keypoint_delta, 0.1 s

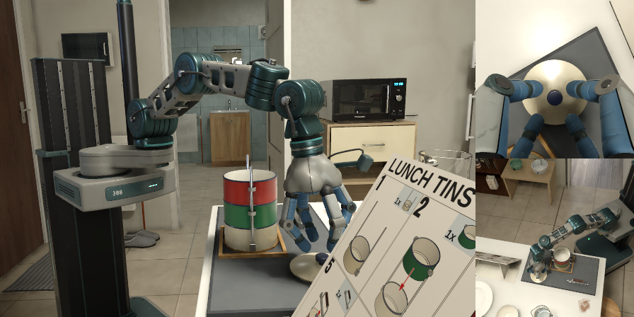R 150 271 635, 15 98 -8, -95 12 -30, 50, tips 0 -35 157, 34 0 157, 0 34 157, -35 0 158. Camera 349, 0 18 98, 100 3 0

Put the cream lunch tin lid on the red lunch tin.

R500506500495500498503499501t500500500i500500500m500500500r501500500
